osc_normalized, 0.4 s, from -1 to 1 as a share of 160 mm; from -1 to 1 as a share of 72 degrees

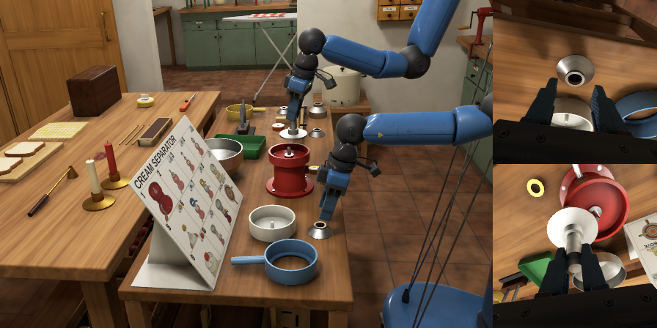R 556 -124 223, 24 -9 -97, 33 94 0, 21. L 484 171 69, 26 -2 -97, 7 100 0, 48. Base. Camera 583 1161 664, 9 -90 -42, -100 -7 -6

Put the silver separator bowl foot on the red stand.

[0.011, 0.038, 0.001, 0.000, 0.000, 0.000, 1.00, 0.000, 0.000, 0.000, 0.000, 0.000, 0.000, -0.01, 0.000, 0.000, 0.000]
